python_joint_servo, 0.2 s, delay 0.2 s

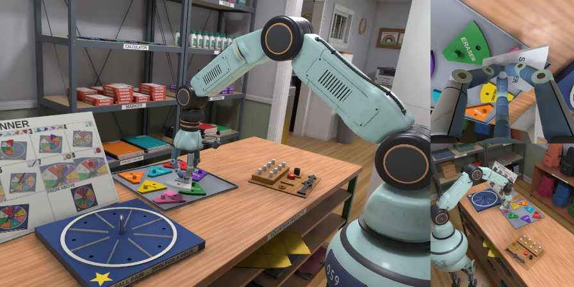R joints 51 46 79 6 51 -88, 367 -466 86, 0 0 -100, 84 55 0, 9, tips 0 -12 146, 11 6 146, -11 6 146. Torso joints 306. Base. Camera 570 582 502, -26 -93 -27, -97 24 10
arm.servo_j([0.890, 0.806, 1.387, 0.099, 0.888, -1.531])
arm.gripper.move(0.009)
arm.move_thumb(0.000, -0.012, 0.146)
arm.move_index(0.011, 0.006, 0.146)
arm.move_middle(-0.011, 0.006, 0.146)
torso.move(0.306)
base.move(0.000, 0.000, 0.000)

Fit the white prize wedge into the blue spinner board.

arm.servo_j([0.719, 0.769, 1.392, 0.084, 0.911, -1.137])
arm.gripper.move(0.000)
arm.move_thumb(0.000, -0.002, 0.141)
arm.move_index(-0.002, -0.001, 0.139)
arm.move_middle(0.003, -0.001, 0.138)
